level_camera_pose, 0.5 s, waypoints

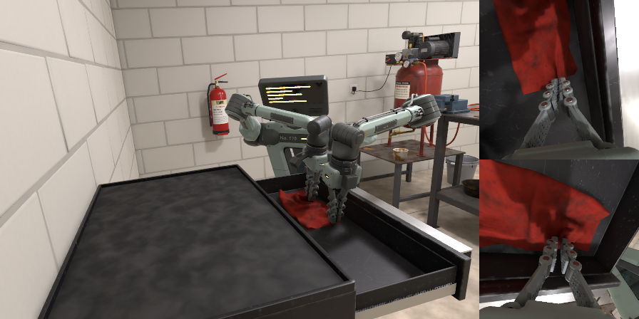R 206 411 959, -6 97 24, -26 -24 93, 7. L 236 412 794, -6 98 19, 96 0 27, 2. Camera 1291, -2 28 96, 100 7 0
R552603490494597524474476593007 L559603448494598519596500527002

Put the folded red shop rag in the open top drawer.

R551603490496599514473485595006 L559604449499599512596497527000
